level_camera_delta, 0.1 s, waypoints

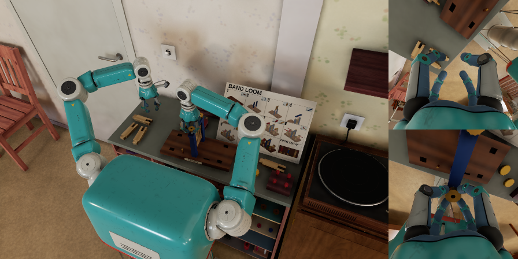R -85 905 879, 0 100 1, 63 1 -78, 24, tips 0 -19 122, 19 0 123, 0 18 123, -19 0 123. L -267 867 996, 0 100 0, 85 0 -53, 42, tips 0 27 123, 27 0 123, 0 -28 123, -28 0 123. Base. Camera 1125, -6 72 69, 100 8 0

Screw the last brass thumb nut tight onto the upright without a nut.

R500508500500500500486t500509496i484500493m500486493r514500493 L500500500500500500501t500500500i500500500m500500500r500500500 B500500500
